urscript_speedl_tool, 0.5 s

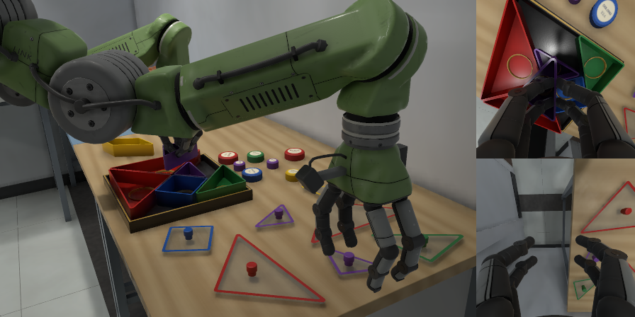R 135 309 443, 0 100 0, -46 0 89, 64, tips 18 -40 147, 18 40 147, -18 40 147, -18 -40 147. L -147 334 934, 0 100 1, 82 0 -58, 0, tips 18 5 145, 18 -7 146, -18 -7 145, -18 6 145. Base. Camera 444, -2 36 93, 100 5 0

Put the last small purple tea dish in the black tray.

speedl(in_tool([0.000, -0.001, 0.000, 0.00, 0.00, 0.00]), a=5) # right
rq_move(124) # right
set_thumb([0.000, 0.000, 0.000]) # right
set_index([0.000, 0.000, 0.000]) # right
set_middle([0.000, 0.000, 0.000]) # right
set_ring([0.000, 0.000, 0.000]) # right
speedl(in_tool([-0.214, 0.105, 0.011, -0.01, 0.00, 0.84]), a=5) # left
rq_move(255) # left
set_thumb([0.000, 0.000, 0.000]) # left
set_index([0.000, 0.000, 0.000]) # left
set_middle([0.000, 0.000, 0.000]) # left
set_ring([0.000, 0.000, 0.000]) # left
set_base([0.000, 0.000, 0.000])
